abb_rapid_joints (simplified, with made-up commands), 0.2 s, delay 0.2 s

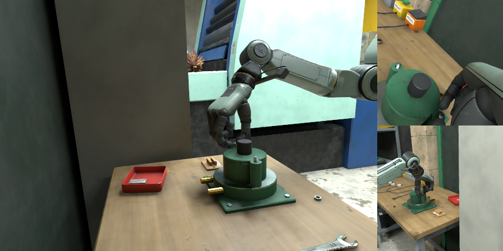R joints 6 23 89 22 -81 -26, 696 35 912, -4 9 -100, 91 41 0, 7, tips 22 37 129, 24 75 131, 8 52 88, -13 48 78. Torso joints 693. Camera 896 643 1110, -14 -97 -21, -99 15 -5
MoveAbsJ [5.8,23.0,88.8,21.7,-81.4,-25.6], v10, fine, tool0;
g_MoveTo 7.3;
Set_thumb [22.2,37.2,128.8];
Set_index [23.6,75.3,131.0];
Set_middle [8.2,51.9,88.2];
Set_ring [-13.1,48.4,78.1];
Set_torso [692.8];

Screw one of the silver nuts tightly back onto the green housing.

MoveAbsJ [8.7,33.5,71.2,35.9,-92.7,-59.4], v400, fine, tool0;
g_MoveTo 0.4;
Set_thumb [22.2,40.7,128.8];
Set_index [24.8,68.5,131.0];
Set_middle [8.2,52.2,88.7];
Set_ring [-13.2,48.6,79.8];
